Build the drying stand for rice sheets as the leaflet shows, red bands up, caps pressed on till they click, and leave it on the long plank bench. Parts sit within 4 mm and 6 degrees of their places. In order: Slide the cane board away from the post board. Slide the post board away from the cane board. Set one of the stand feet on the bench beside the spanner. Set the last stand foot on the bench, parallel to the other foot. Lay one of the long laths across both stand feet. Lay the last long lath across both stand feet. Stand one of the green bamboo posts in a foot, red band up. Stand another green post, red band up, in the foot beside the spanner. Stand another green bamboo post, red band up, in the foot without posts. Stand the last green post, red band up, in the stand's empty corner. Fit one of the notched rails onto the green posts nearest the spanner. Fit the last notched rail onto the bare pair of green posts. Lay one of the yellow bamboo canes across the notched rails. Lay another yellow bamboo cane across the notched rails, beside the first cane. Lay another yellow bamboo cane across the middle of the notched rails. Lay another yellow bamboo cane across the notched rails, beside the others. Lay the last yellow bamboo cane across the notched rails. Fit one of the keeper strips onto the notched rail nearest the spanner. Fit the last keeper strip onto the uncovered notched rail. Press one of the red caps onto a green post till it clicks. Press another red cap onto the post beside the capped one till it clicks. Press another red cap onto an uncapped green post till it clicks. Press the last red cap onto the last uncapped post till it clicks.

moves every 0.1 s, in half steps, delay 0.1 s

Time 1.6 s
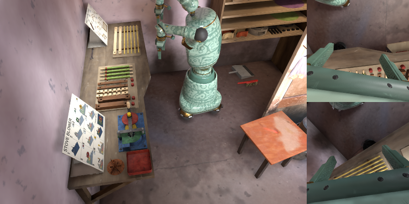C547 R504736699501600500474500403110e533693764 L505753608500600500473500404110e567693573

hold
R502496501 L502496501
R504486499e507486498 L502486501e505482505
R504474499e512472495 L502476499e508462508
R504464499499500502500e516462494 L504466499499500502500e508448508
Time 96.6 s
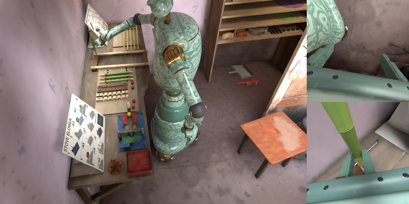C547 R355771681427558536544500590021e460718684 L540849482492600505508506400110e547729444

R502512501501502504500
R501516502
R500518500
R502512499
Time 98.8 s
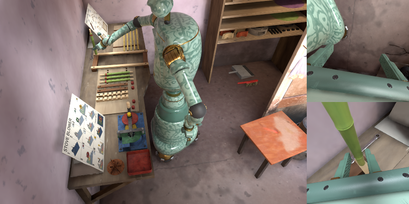C547 R355781681426556537545500589036e459722682 L541849482492600505508506400110e547729444

hold
hold
R518486491
R535476484499500498500
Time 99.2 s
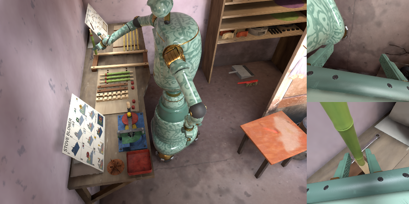C547 R355781681426556537545500589036e459722682 L540849482492600505508506400110e547729444

R534482482499496488500
R527492478495492476500
R525502470493488469500
R530510460492486467500
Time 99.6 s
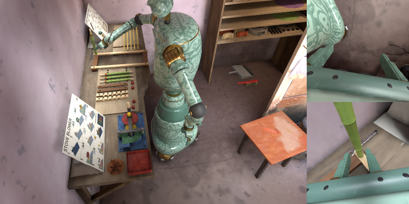C547 R362778677431563534542497591036e462718686 L541849482492600505508505400110e548729444

R539514449492486467500
R545516439494486466500
R549520432494488466500
R551520425492488465500
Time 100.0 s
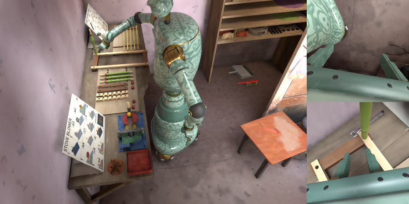C547 R370781666445580524531493595036e461716686 L541849482492600505508505400110e547729444

R555520424492488465500
R557518425492488467500
R559514429492486467500
R558510433494486464500
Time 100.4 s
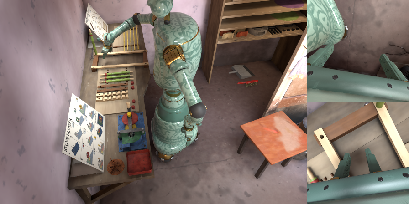C547 R382785650466593516521491597036e458717683 L540849482492600505508505400110e547729444

R557506440494488464500
R556502442494488466500
R557500444494488466500
R559498443494488464500
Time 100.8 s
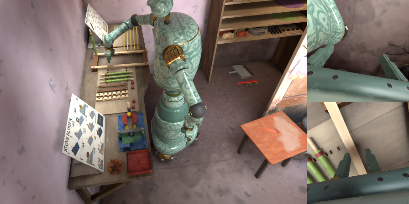C547 R395786636489599509509492599036e454718679 L540849482492600505508505400110e547729444

R562496442494488464500
R564494442494488466500
R566494439494488466500
R562494440495488468500
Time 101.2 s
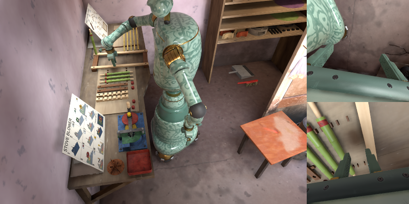C547 R408786624514599505498496600036e449718674 L540849482492600505508505400110e547729444

R552496450497490474500
R538496464499494482500
R522498481499496490500
R507498494
